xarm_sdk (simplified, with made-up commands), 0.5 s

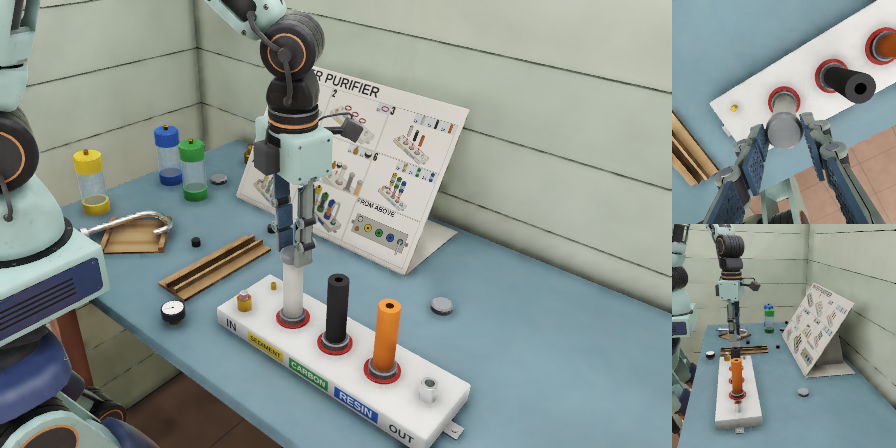R 278 -302 1010, 1 0 -100, -26 -97 0, 36. Base. Camera -239 -770 1471, 68 52 -52, 63 -78 4
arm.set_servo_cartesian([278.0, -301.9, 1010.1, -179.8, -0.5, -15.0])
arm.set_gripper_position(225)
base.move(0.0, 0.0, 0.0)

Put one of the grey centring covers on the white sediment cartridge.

arm.set_servo_cartesian([278.0, -301.8, 1006.2, -179.8, -0.6, -15.1])
arm.set_gripper_position(306)
